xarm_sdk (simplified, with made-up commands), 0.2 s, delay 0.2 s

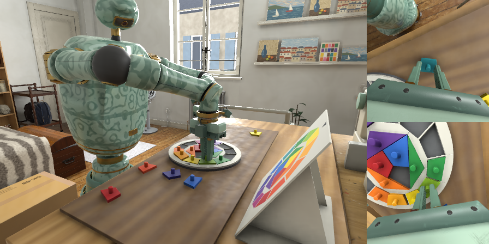R 543 -94 845, 0 0 -100, 96 -26 0, 11. L 422 195 833, -1 -1 -100, 63 77 -1, 32. Base. Camera 782 -724 1143, -44 86 -26, 89 46 -1
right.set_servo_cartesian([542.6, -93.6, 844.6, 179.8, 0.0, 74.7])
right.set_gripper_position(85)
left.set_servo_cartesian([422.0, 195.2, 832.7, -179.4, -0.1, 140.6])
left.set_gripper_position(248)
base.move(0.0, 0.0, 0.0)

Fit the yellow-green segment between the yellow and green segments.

right.set_servo_cartesian([542.4, -94.1, 840.9, 179.9, 0.0, 74.7])
right.set_gripper_position(0)
left.set_servo_cartesian([422.7, 195.4, 832.8, -179.3, 0.0, 140.7])
